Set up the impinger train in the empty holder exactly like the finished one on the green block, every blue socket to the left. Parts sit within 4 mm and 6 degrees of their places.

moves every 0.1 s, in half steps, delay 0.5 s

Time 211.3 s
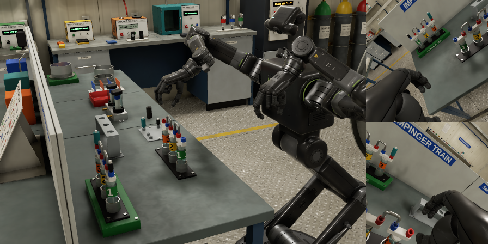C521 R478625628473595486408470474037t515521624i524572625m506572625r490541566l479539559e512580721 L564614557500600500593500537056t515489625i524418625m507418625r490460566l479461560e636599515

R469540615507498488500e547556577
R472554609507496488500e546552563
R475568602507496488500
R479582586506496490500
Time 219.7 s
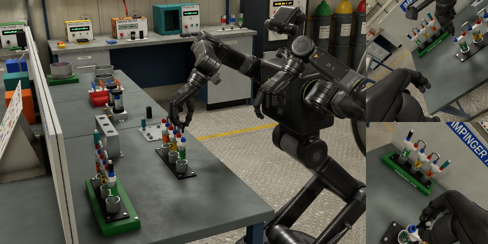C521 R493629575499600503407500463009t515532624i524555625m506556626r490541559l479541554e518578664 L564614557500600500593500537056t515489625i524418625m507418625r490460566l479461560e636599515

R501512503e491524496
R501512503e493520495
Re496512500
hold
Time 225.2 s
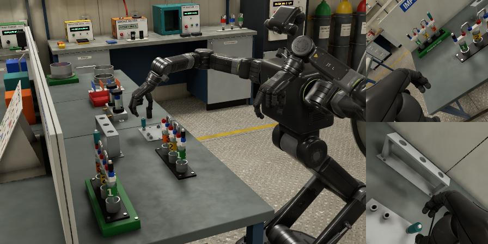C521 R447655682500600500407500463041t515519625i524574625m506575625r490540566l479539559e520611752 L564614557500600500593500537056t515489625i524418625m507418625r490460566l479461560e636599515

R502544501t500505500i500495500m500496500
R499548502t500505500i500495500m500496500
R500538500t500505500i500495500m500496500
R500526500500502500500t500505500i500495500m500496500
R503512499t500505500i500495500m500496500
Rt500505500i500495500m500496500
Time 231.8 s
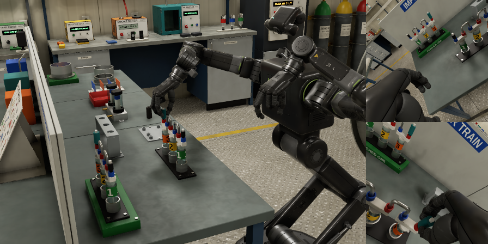C521 R475635624497600497407496464011t515534624i524558625m506561624r490543556l478542551e504595714 L564614557500600500593500537056t515489625i524418625m507418625r490460566l479461560e636600515

R501504503t501509497i499495498m500496498
R501500503t500499500i500501500m500500501
R499498502m500501500
R499498502t500499500i500502500m500502500
R499490502t500499500i500502500m500502500
R501478503t500497500i500503500m500503500e504484500
R501460503t500490500i499511500m500509500r500499504l500499503
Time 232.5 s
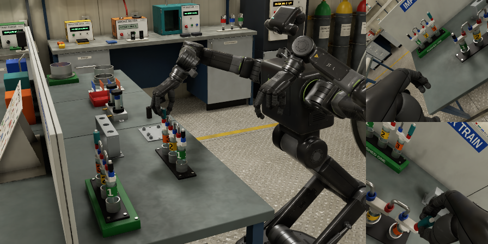C521 R475635624497600497407496464011t515534624i524558625m506562624r490543556l478542551e504595714 L564614557500600500593500537056t515489625i524418625m507418625r490460566l479461560e636600515

R501446503t500487500i499513500m500512500
R504434501t500490500m500509500r500497504l501497504
R511426500501500498500i500505500m500503500r500499505l501498503
R525426497r500499505l500500502
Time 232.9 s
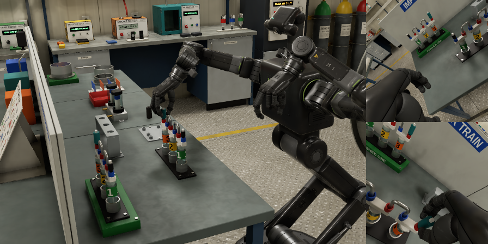C521 R475634624497600497407497464016t515531625i524561625m506564625r490543556l478542551e505594713 L564614557500600500593500537056t515489625i524418625m507418625r490460566l479461560e636600515

R539434494503500499500r500500504l500500502e513460484
R555454492503500497500e513462484
R564472491r500500501l501500502
R557494492r500500501
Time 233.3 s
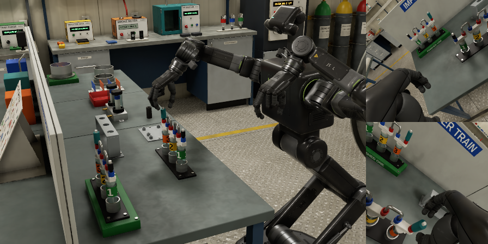C521 R475626624497600497407497464039t515520625i523573625m506575625r490541560l478540555e506590713 L564614557500600500593500537056t515489625i524418625m507418625r490460566l479461560e636599515

R541504495501500498500l501500502
R520506497
Rl500500501
hold
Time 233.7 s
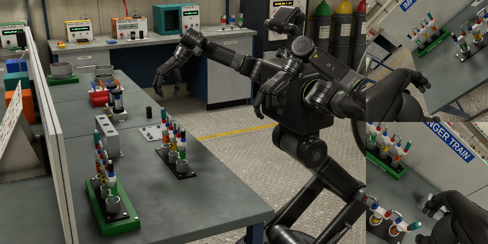C521 R482614622499600499407498464041t515519625i524575625m506575625r490540565l478539557e508583710 L564614557500600500593500537056t515489625i524418625m507418625r490460566l479461560e636600515

hold
hold
hold
hold
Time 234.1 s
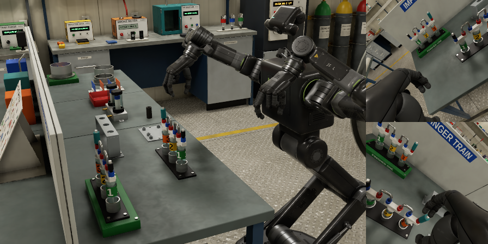C521 R490613621500600499407500464041t515519625i524575625m506575625r490540566l479539559e509581708 L564614557500600500593500537056t515489625i524418625m507418625r490460566l479461560e636599515

hold
hold
hold
hold
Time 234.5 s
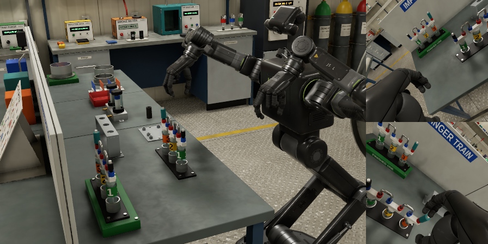C521 R490614621500600499407500464041t515519625i524575625m506575625r490540566l479539560e509581708 L564614557500600500593500537056t515489625i524418625m507418625r490460566l479461560e636599515

hold
hold
hold
hold
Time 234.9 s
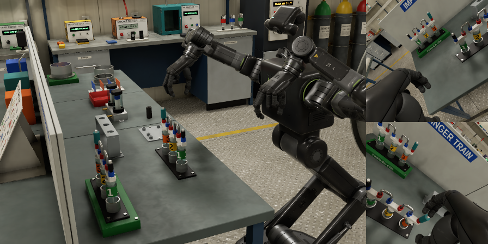C521 R490614621500600499407500464041t515519625i524575625m506575625r490540566l479539560e509581708 L564614557500600500593500537056t515489625i524418625m507418625r490460566l479461560e636599515

done
